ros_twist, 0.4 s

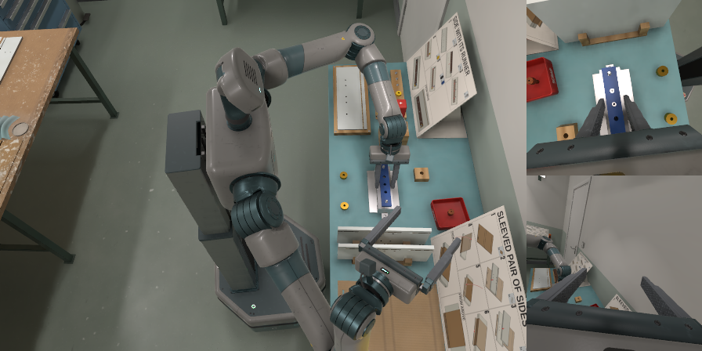R 446 -365 1416, 73 67 -12, 68 -71 17, 128. L 509 20 916, -4 -27 -96, -99 15 0, 45. Base. Camera 172 -716 2300, -6 52 -85, 99 -8 -12

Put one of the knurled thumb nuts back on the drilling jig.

right_twist: {linear: {x: 0.000, y: 0.000, z: 0.000}, angular: {x: 0.00, y: 0.00, z: 0.00}}
right_gripper: {position: 0.128}
left_twist: {linear: {x: -0.116, y: -0.032, z: 0.074}, angular: {x: 0.19, y: -0.16, z: -0.53}}
left_gripper: {position: 0.045}
cmd_vel: {linear: {x: 0.000, y: 0.000}, angular: {z: 0.000}}
